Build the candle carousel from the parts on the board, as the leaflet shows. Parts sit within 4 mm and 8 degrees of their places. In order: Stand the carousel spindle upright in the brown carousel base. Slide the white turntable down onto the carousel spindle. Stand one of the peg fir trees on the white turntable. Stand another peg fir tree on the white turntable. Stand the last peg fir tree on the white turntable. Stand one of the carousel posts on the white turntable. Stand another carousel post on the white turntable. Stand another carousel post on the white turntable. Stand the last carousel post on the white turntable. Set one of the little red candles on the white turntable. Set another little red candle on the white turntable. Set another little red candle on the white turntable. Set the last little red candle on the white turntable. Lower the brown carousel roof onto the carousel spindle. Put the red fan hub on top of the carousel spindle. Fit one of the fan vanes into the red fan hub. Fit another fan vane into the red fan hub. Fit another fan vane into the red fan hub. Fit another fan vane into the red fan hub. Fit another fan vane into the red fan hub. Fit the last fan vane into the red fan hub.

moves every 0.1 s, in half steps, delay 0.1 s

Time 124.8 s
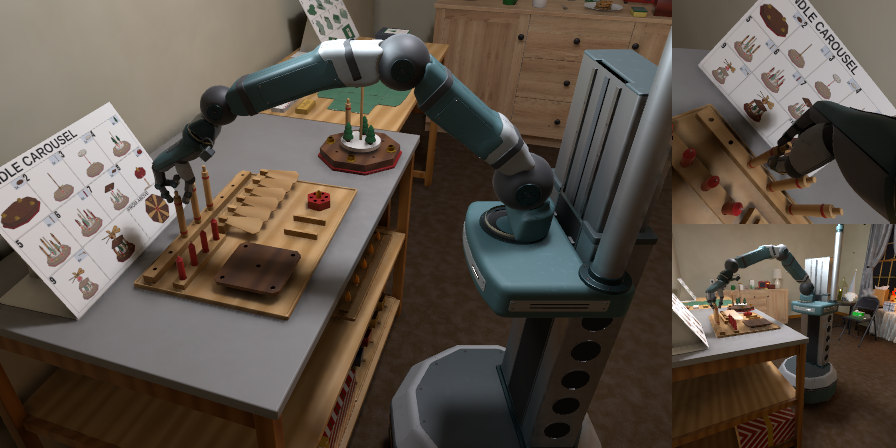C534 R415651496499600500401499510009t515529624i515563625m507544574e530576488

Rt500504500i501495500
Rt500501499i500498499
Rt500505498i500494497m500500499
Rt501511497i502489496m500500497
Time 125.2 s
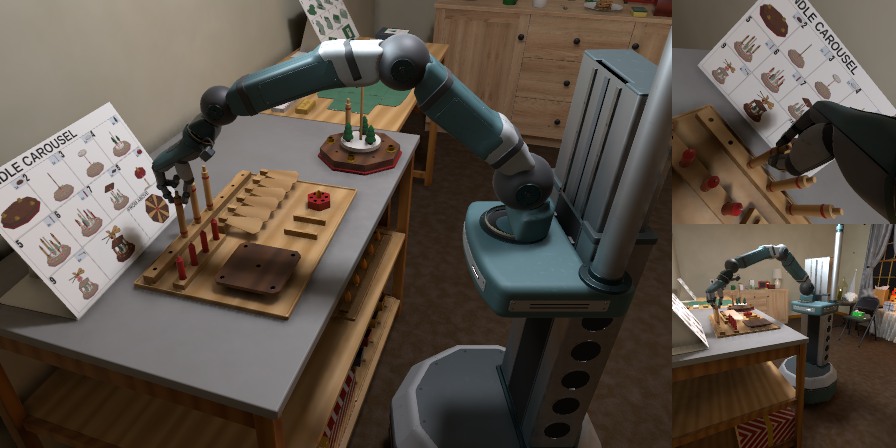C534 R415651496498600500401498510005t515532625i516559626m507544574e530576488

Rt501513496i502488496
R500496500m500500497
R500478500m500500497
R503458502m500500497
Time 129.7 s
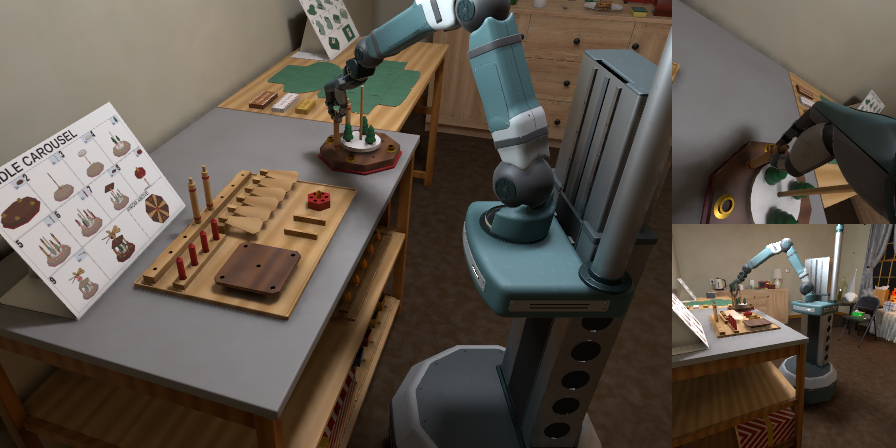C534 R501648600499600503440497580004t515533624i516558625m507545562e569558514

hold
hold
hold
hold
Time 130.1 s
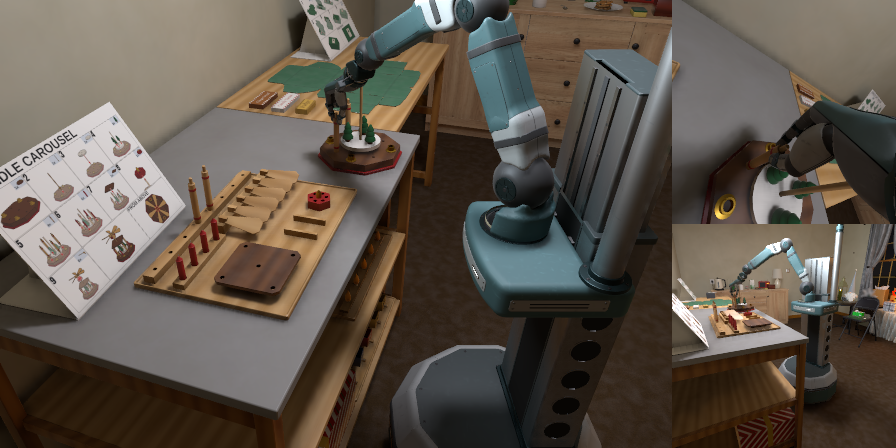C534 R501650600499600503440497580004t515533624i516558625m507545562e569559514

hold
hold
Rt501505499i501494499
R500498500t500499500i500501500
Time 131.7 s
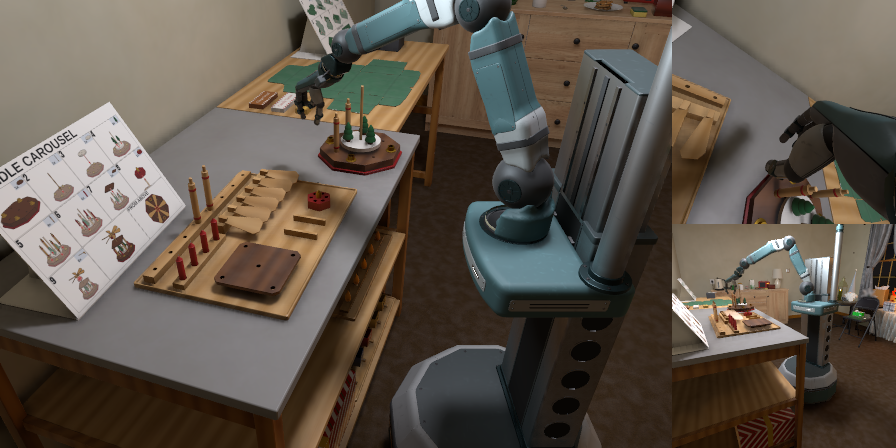C534 R481641579499600503425497567020t515523624i516572625m506543574e566556506

R421496414497480500500
R420496412498478499500
R420496412500478500500
R422496412499480502500
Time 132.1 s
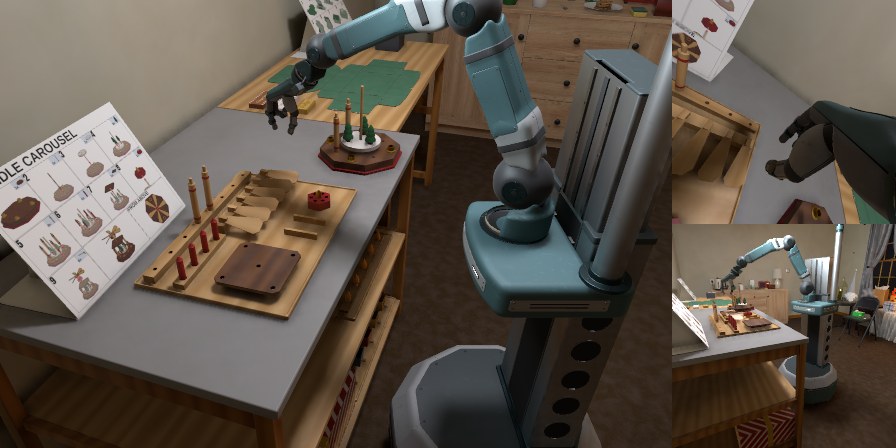C534 R465640561499600502416498554020t515523624i516572626m506543574e561557502

R422496412499480502500
R421496414500480500500
R421496414500480500500
R422496412499482502500
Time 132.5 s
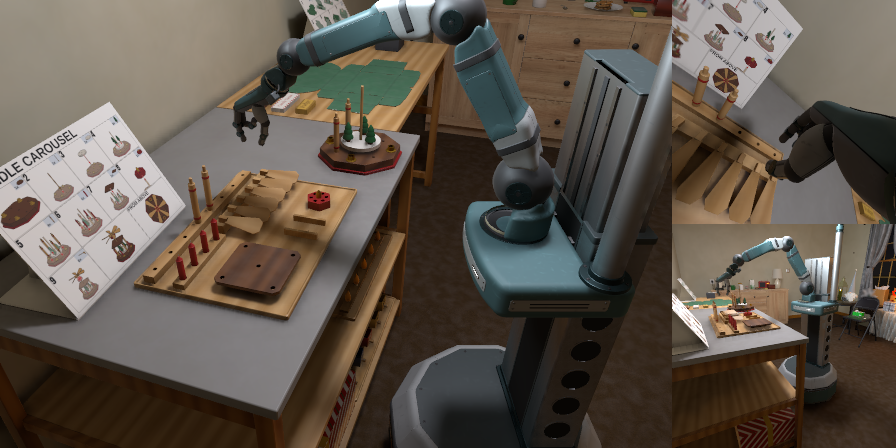C534 R448639543499600501408498540020t515523624i516572626m506543574e554560499

R422496412499482502500
R421496414500482500500
R425498416498484499500
R430502419499486502500
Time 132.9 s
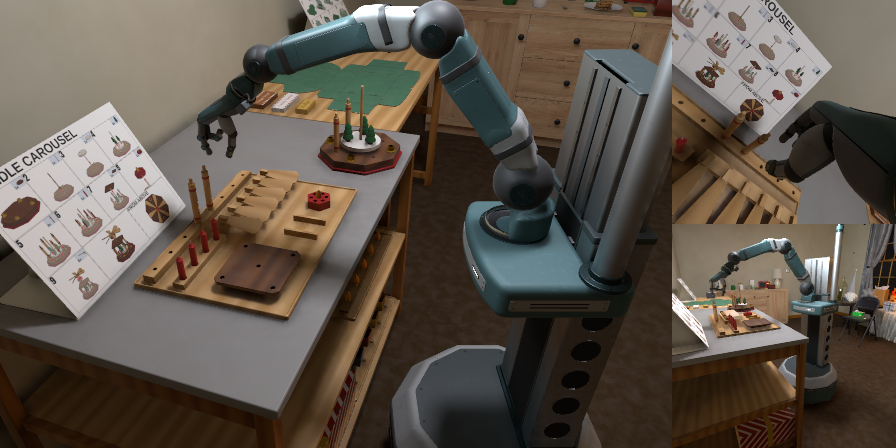C534 R431638524499600501404498527020t515523624i516572626m506543574e544565496

R447512439499490502500
R469520461500494500500
R487516481
R496506492
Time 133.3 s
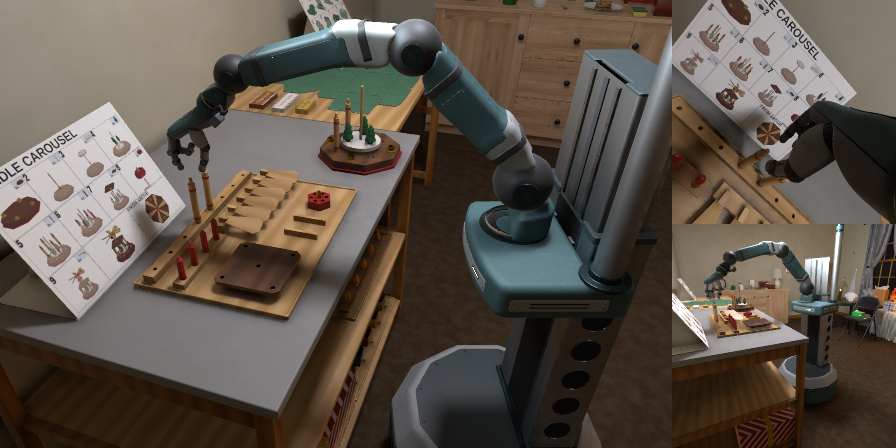C534 R420640511499600500402499519020t515523624i516572626m506543574e535572493

hold
hold
R499518502500500503500t500504501i500494500
R499538502
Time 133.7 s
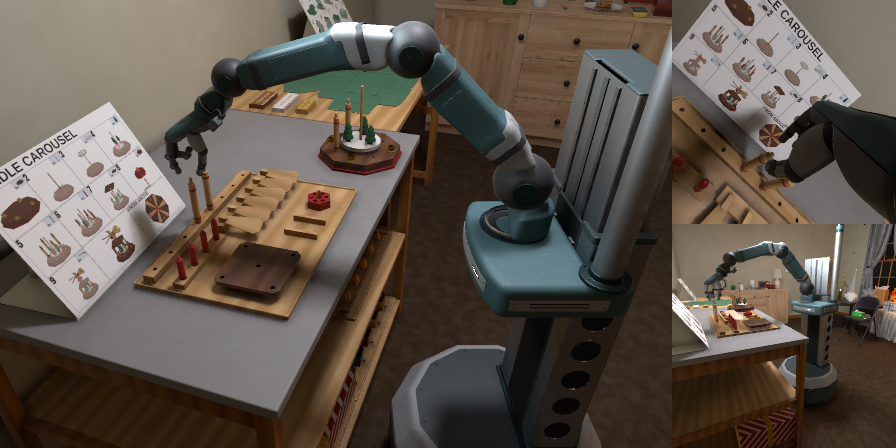C534 R419641510499600500402499519020t515523624i516572626m506543574e534572493

R499546502t500504500i500494499
R499540502t500506500i500494500
R502524501t500506500i500495500
R502508501i500495500
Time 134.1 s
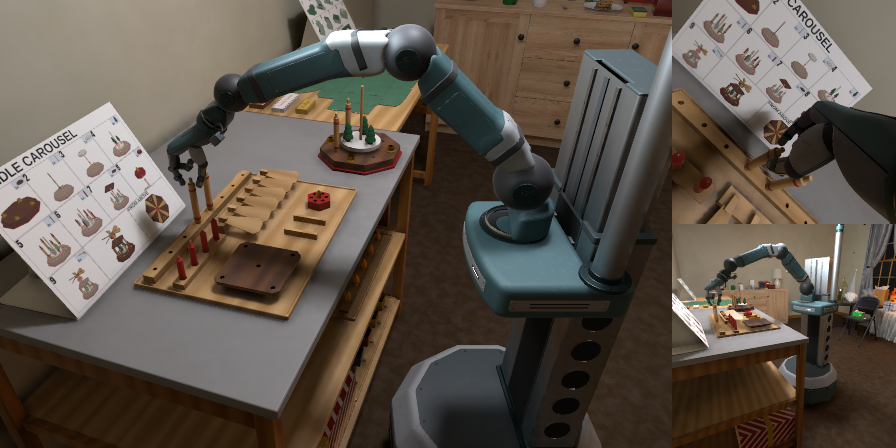C534 R419650511498600500402498519011t515528625i516565625m506543574e533574493

Rt499505500i500494500
Rt499506500i500494500
Rt500503499i500497499
Rt501508497i501493497m500500498
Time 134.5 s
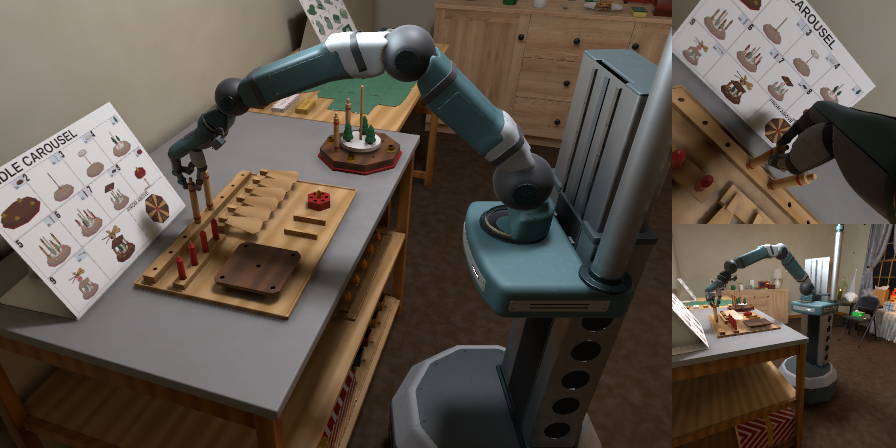C534 R419651511498600500402498519004t515532625i515560626m506543574e533574493

Rt502512495i502488495m500500497
Rt501514495i502487495m500500497
R500496500t501514496m500500497
R500480500m500500497
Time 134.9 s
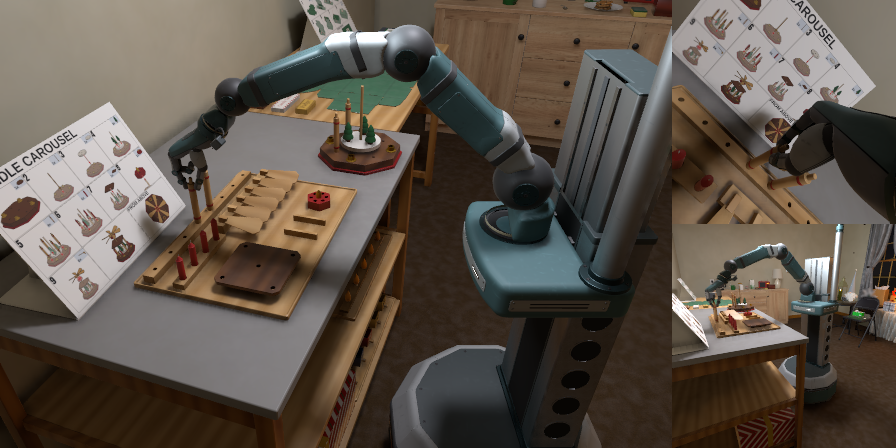C534 R419651511498600500402498519003t515533624i516559625m506544572e533574493

R502460501m500500497
R514446508m500500497
R529442518500504500500
R550448530500506500500m500500497
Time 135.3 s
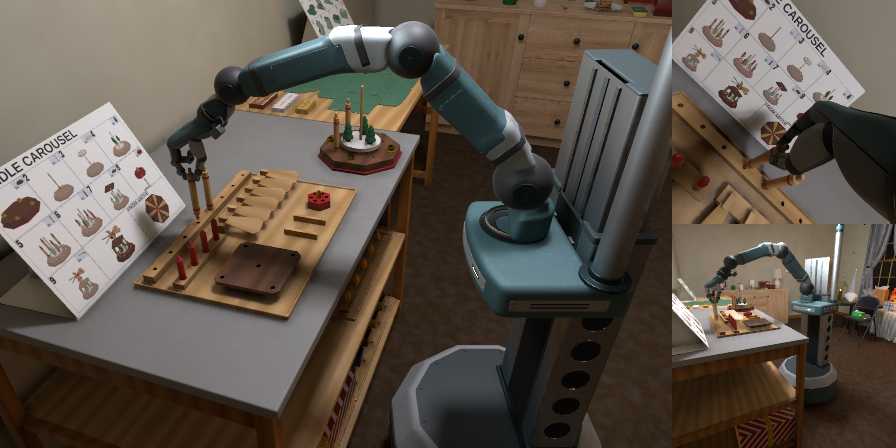C534 R420643511498600501402498519003t515534624i516559625m507544568e535572493

R567460540500508500500
R582470547500512500500m500500497
R587476553498514499500
R592480557500514497500
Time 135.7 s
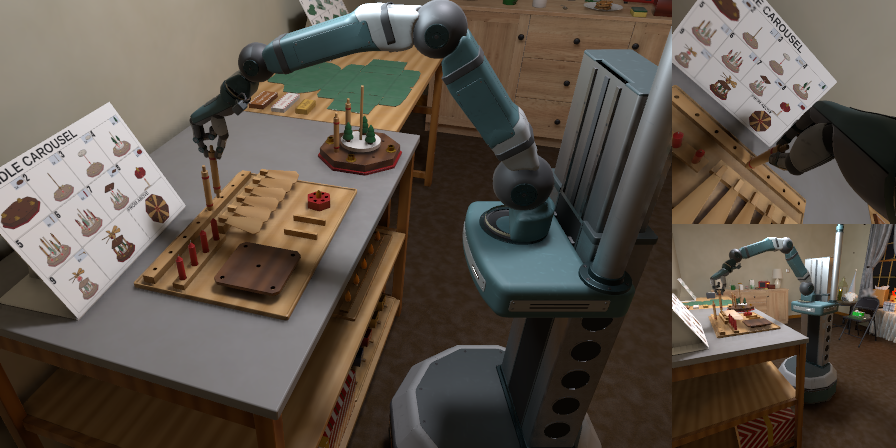C534 R434634519497600501403497526003t515534624i516559625m507544565e548562494

R595482559501514498500m500501498
R597482560501516498500
R596484562500518500500
R595484566498520499500
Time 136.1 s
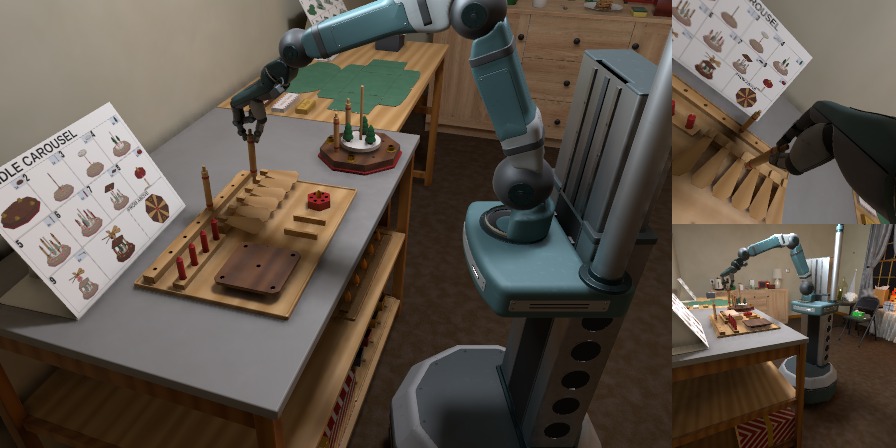C534 R452631530497600501406497535003t515534624i516559625m507545563e563554493

R594482568500520497500
R592482571501520498500
R591484576501522498500
R590482577500524497500
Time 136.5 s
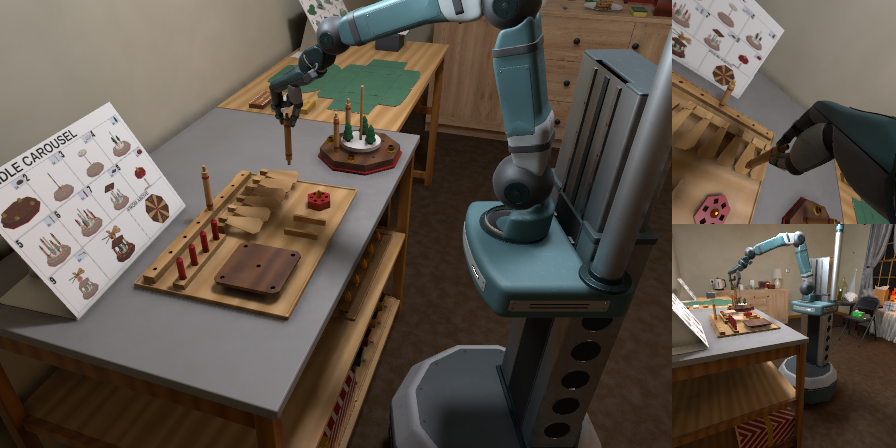C534 R474626545497600501413497550003t515534624i516559625m507545563e576551491

R587482578501524498500
R587482582500526500500
R584482585501526498500
R582482589501524498500
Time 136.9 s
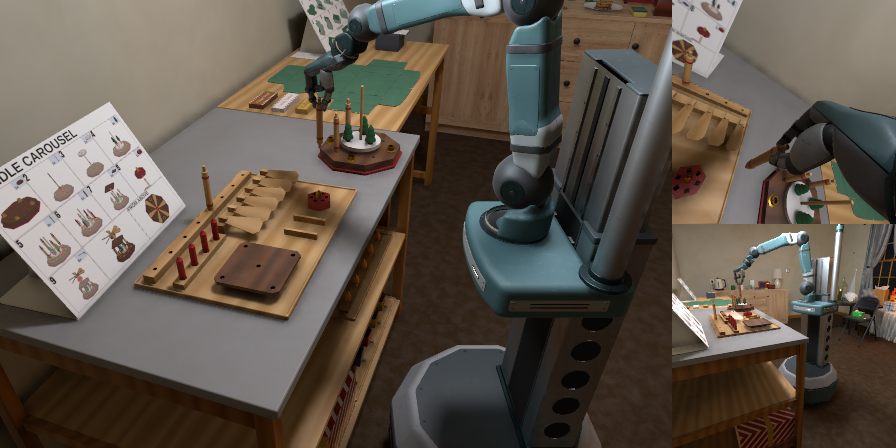C534 R493623561497600501424497565003t515534624i516559625m507545563e584549489

R578482591501526498500
R576482594500526500500
R573484597501524498500
R571486598501524498500
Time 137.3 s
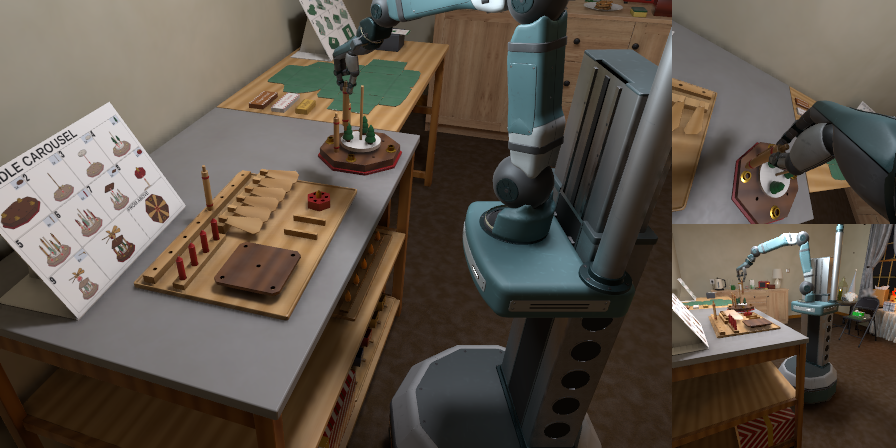C534 R509619579498600502438497578003t515534624i516559625m507545563e585549491

R571492598501524498500
R570506600501522498500
R567522596501520498500
R561544587501518498500
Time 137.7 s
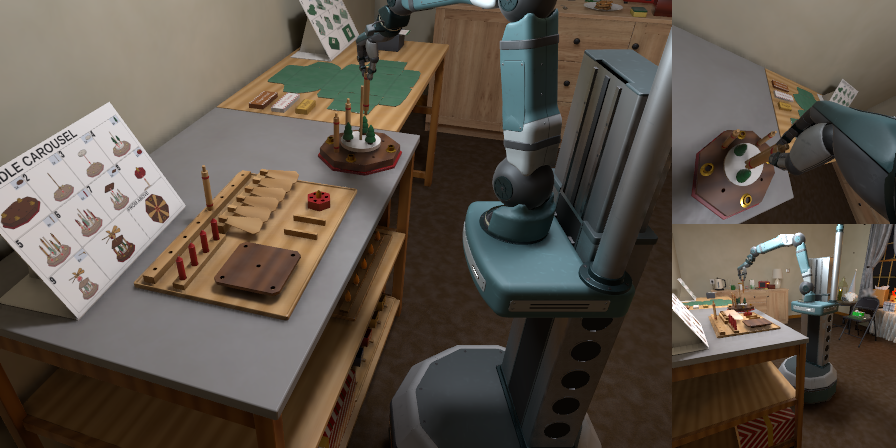C534 R521617597498600502450498587003t515534624i516559625m507545563e583551499

R554566577502516501500
R540586557502512501500
R528596537501506498500
R516582519501502498500
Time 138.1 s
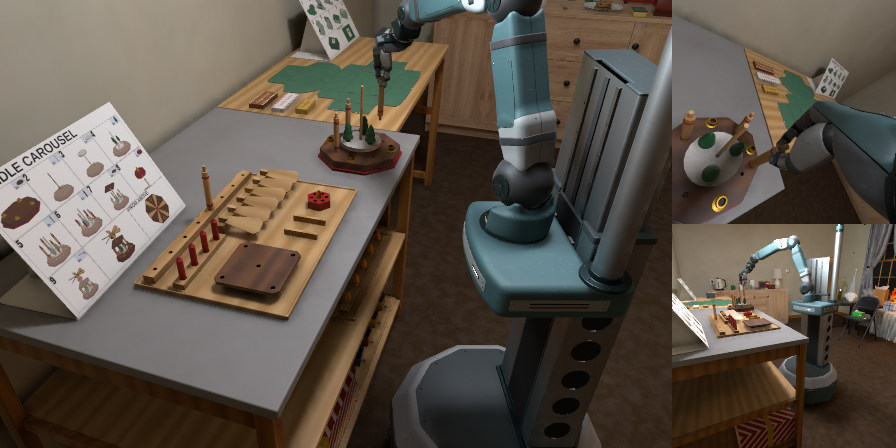C534 R533631615499600502462498593003t515534624i516559625m507545563e581554510

R509558508
R504530505502502501500
R502510501
hold
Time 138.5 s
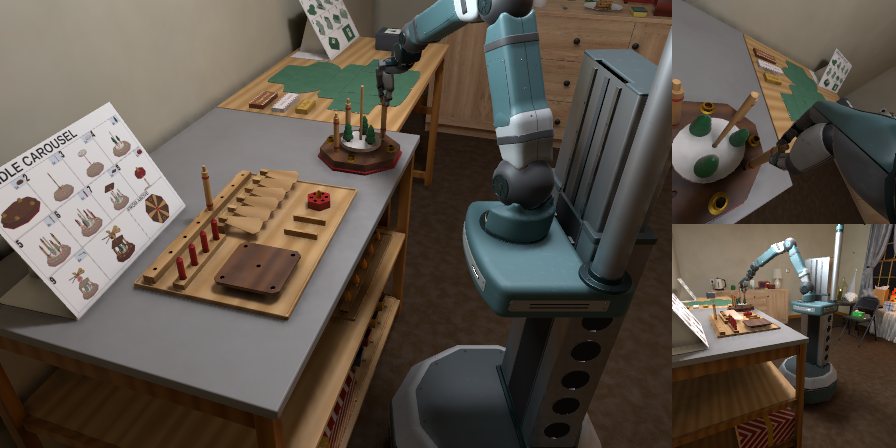C534 R535644617499600502464497593003t515534624i516559625m507545563e579556515

hold
hold
R500502500501498498500
R500506500501496498500
R500510500
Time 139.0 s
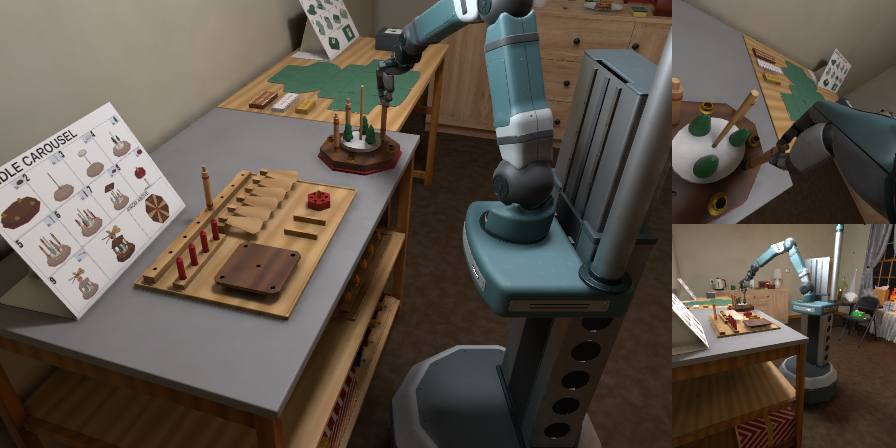C534 R536644617499600503463497593003t515534624i516559625m507545563e579556515

R500512500
R501512498
R501512498
R500512500
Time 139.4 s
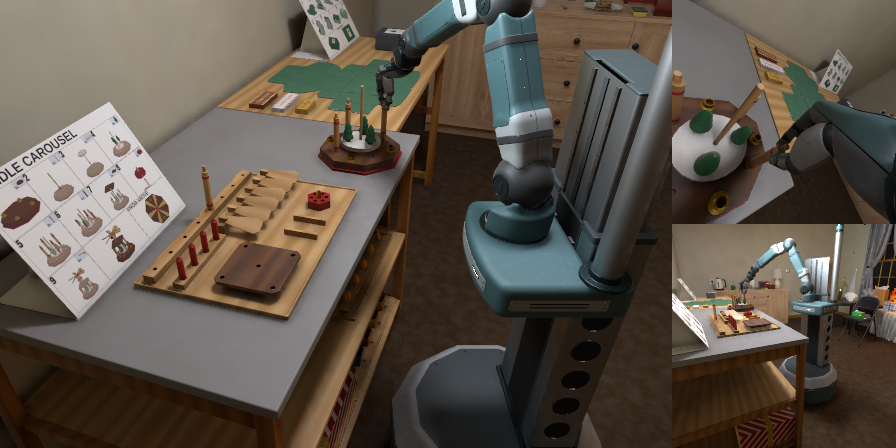C534 R536646617500600503463497593003t515534624i516559625m507545563e579557516

R500510500
R500510500t502513496
R500508500
R500506500
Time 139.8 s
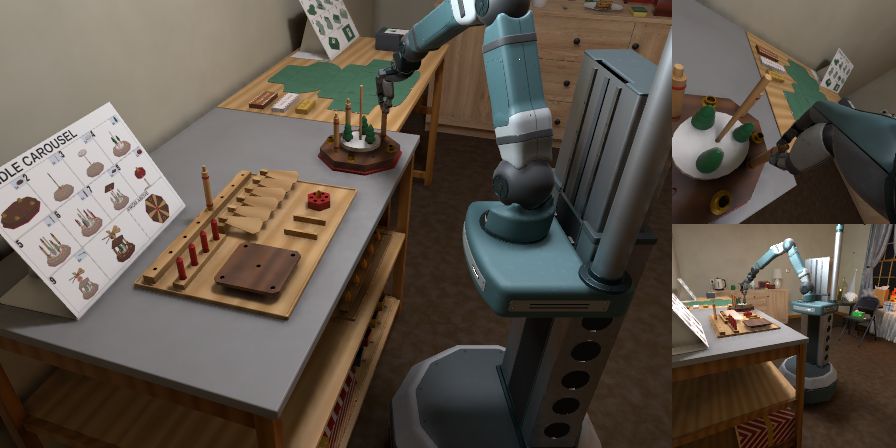C534 R536649617500600503463497593003t515534624i516559625m507545563e579557517

hold
hold
hold
R500498500t501509497i501491497
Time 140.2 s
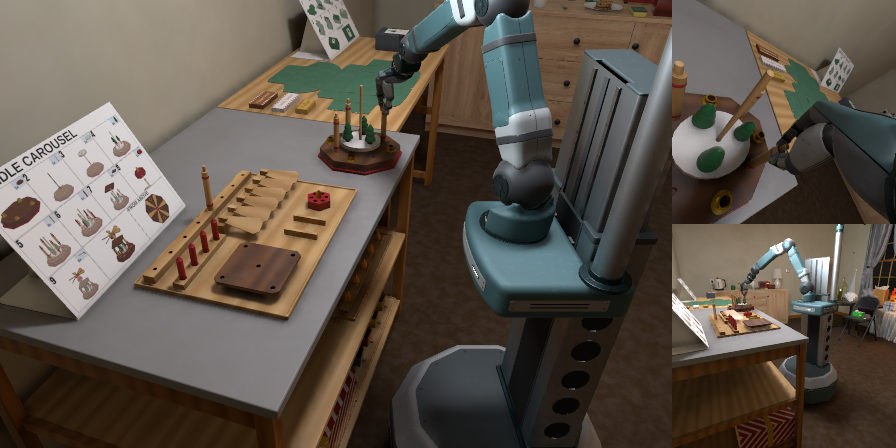C534 R536650617500600503463497593003t516534624i516559625m507545563e579557517

Rt500503499i500497499
R500498500t500499500i500501500
R500494500t500497500i500503500
R500484500t500495500i500505500m500500501
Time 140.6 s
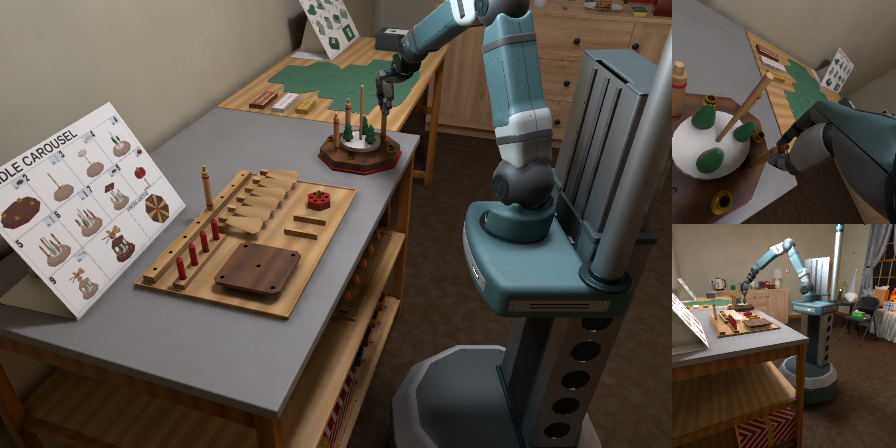C534 R536650617500600503463497593005t516533624i516560625m507545563e579557517

R500470500t500489500i500512500m500500502
R497448498t500491500i500509500m500499507
R491428492498498499500t500495500
R478414482498494499500m500500506
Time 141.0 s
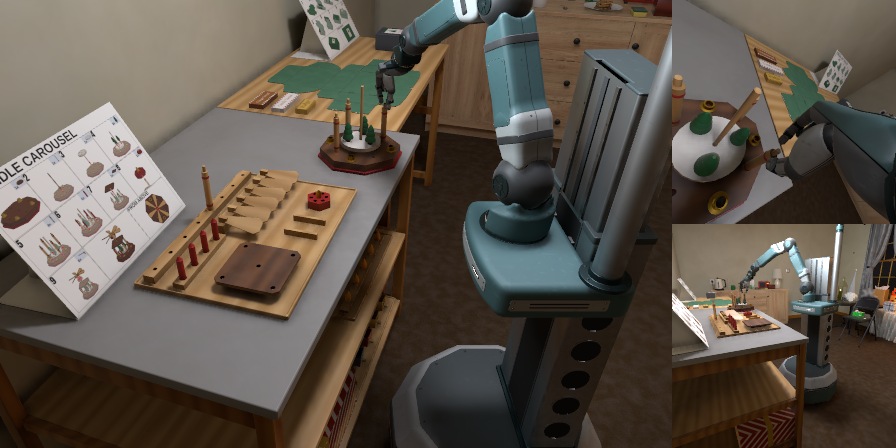C534 R535643617499600503462497593019t516523625i516570625m507544565e580556515

R463410469500490500500m499500505
R444422454500486500500m499500504
R431440445500484500500
R421462438500482500500
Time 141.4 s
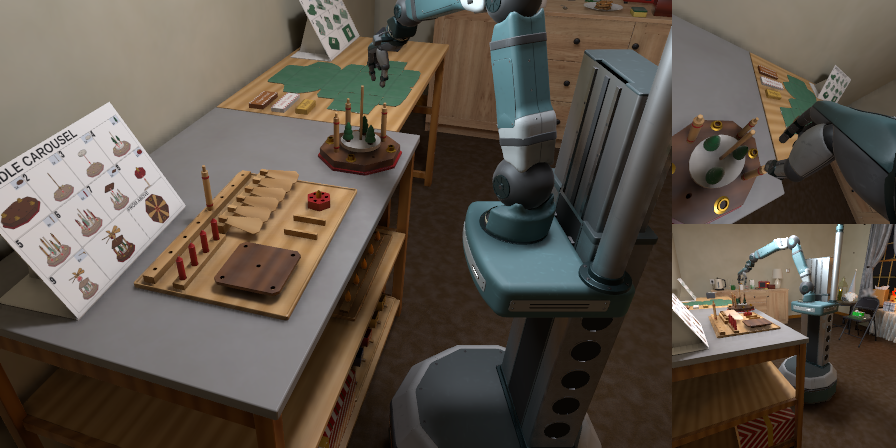C534 R528625610500600503456497590020t515522624i516571625m506544573e581553507

R415476433500480500500m500500501
R413488429498478499500
R411498428498478499500i499500500
R411506428499478502500
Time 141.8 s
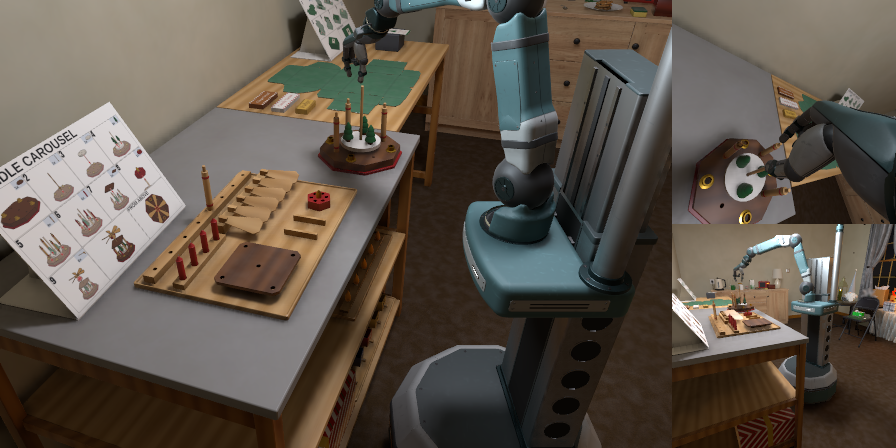C534 R511619597500600503443498582020t515522624i516572625m506544574e579552501

R411510428499478502500
R411514428499478502500
R411516428499478502500
R412514427499478502500
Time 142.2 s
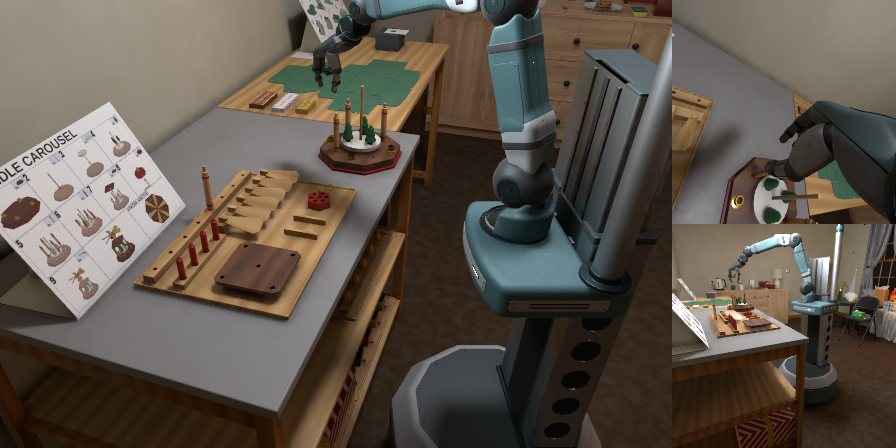C534 R493620582499600502430498571021t515522624i515572625m506544574e576552500

R412514427499478502500
R412514427499480502500
R412514427497480500500
R412514427500480500500
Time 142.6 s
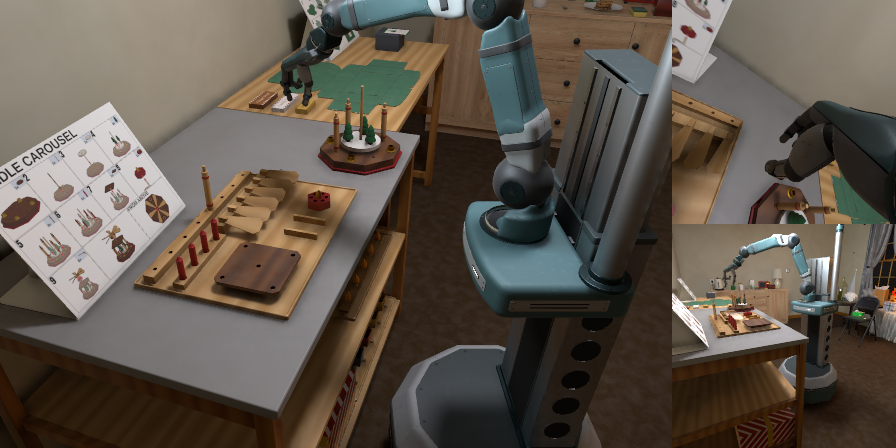C534 R474624567499600502420498559021t515522624i515572625m506544574e569554499

R412516427500480500500
R412516427499482502500
R414514428499482502500
R415514429500482500500
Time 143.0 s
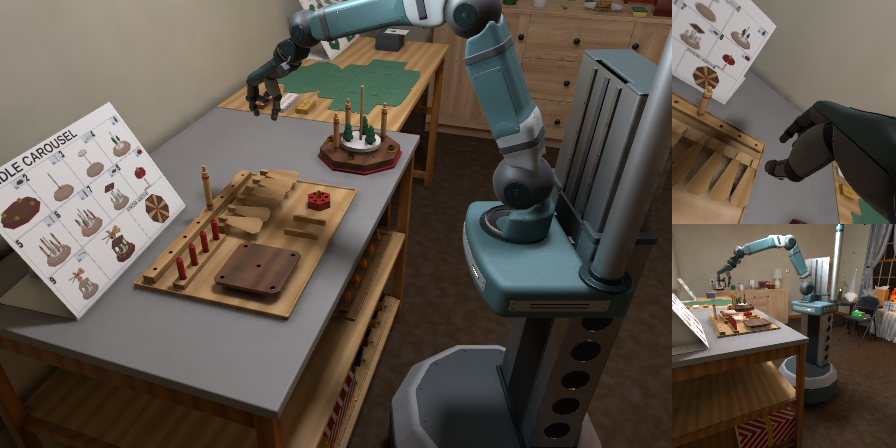C534 R456627551499600501412499547021t515522624i515572625m506544574e560557500

R415516429500482500500
R419518431499484502500
R424522435499486502500
R430530439499488502500
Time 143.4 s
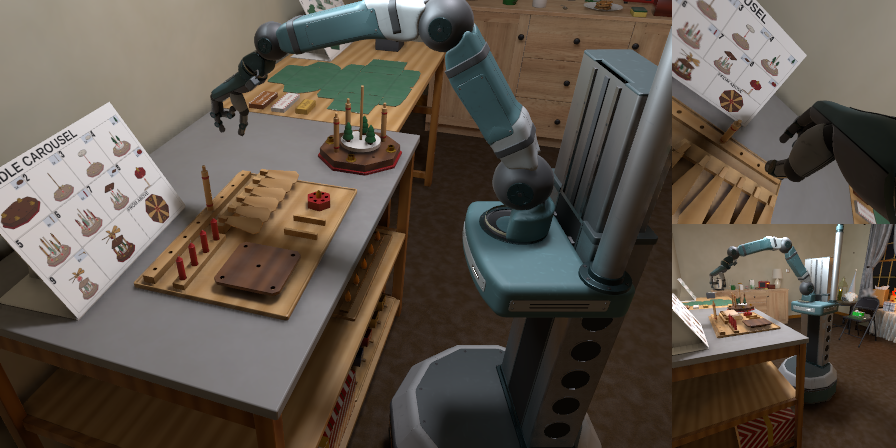C534 R438630537499600501406499535021t515522624i515572625m506544574e548563499

R439538448499490502500
R459540464499492502500
R476538478
R490524490
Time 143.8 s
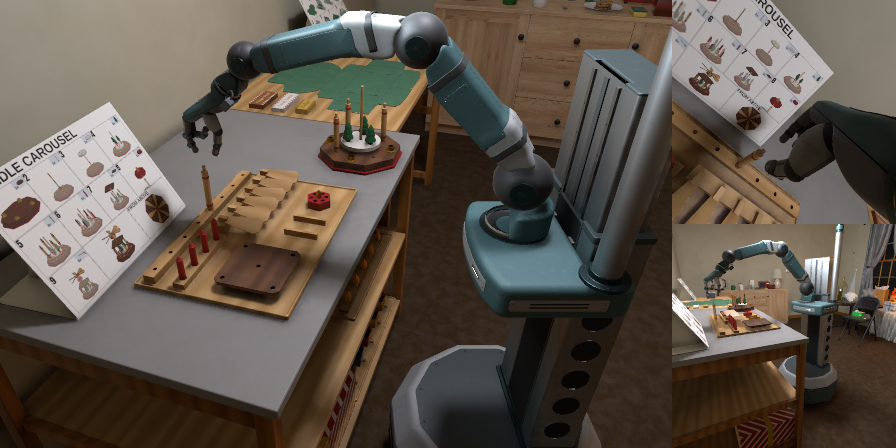C534 R425638526499600501404499527021t515522624i515572625m506544574e538570498

hold
hold
hold
R500520500t500505500i500495500
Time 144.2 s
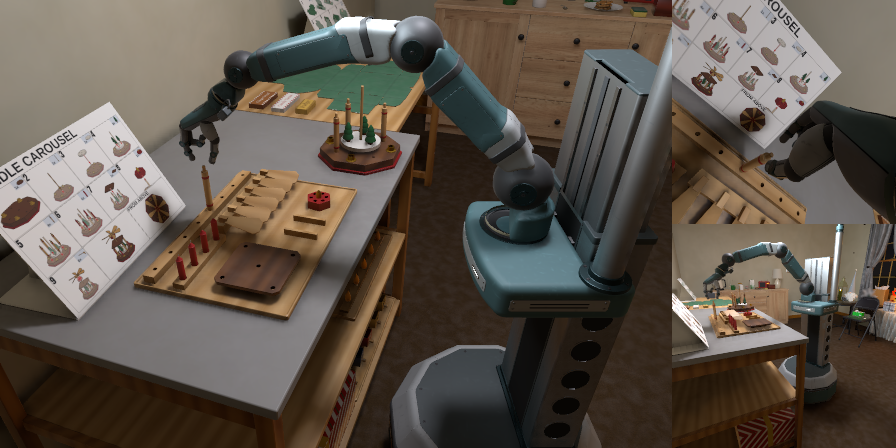C534 R424641525499600500404499527021t515522624i515572625m506544574e537571497

R502538501502498501500
R502546501t499505500i500494500
R500540500500500500500t499504500i500494500
R500526500t500504500i500494500
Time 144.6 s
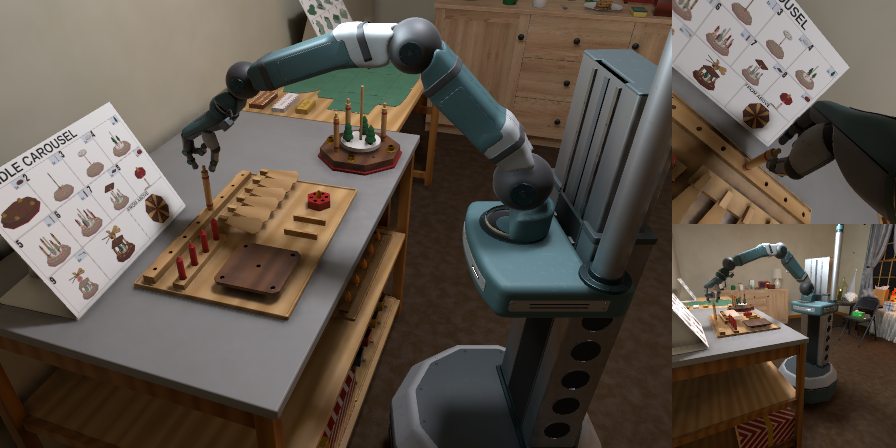C534 R424647525498600501404498526014t515527624i515567626m506544574e536572498

R500508500t500504500i500494500
Rt500504500i500494500
Rt500505500i501494500
Rt500501499i500498499
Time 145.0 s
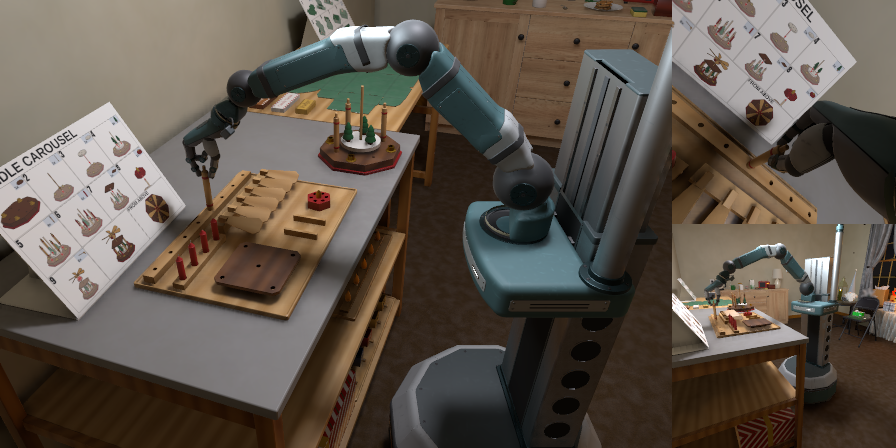C534 R424651525498600501404498526007t515531625i515561626m506544574e535573498

Rt500506498i501494498m500500499
Rt501511497i502489496m500500497
Rt501514496i502487495
R500496500m500500497
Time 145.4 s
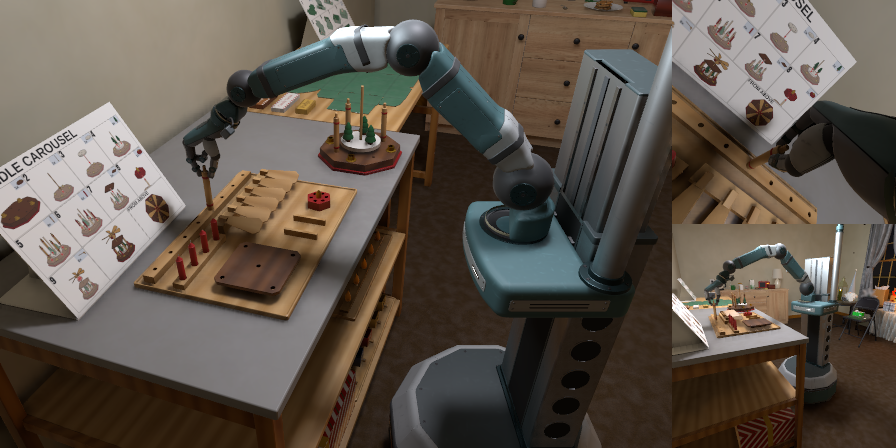C534 R424651525498600501404498526004t515532624i516559626m506544573e535573498

R500480500i502487496m500500497
R502462501m500500497
R511448508500502500500m500500497
R527446517500504500500
